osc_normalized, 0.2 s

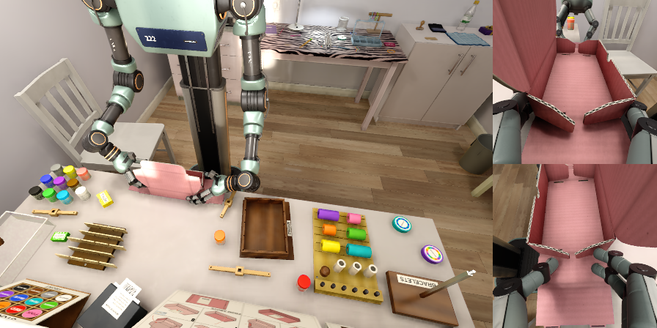R 355 -124 35, 0 64 -77, 100 -1 0, 47, tips 0 -32 145, 12 33 147, -12 31 147. L 361 85 24, -4 -91 -41, -100 4 1, 117, tips 0 75 144, 12 -59 150, -12 -59 147. Base. Camera 905 373 817, -66 -10 -74, -16 99 1

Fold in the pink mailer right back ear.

[-0.014, 0.106, -0.010, 0.000, 0.000, 0.000, 0.29, 0.000, 0.000, 0.000, 0.000, -0.007, 0.001, 0.000, 0.000, 0.000, 0.000, 0.000, 0.000, 0.000, 0.000, 0.000, -0.61, 0.000, 0.000, 0.000, 0.000, 0.000, 0.000, 0.000, 0.000, 0.000, 0.000, 0.000, 0.000]
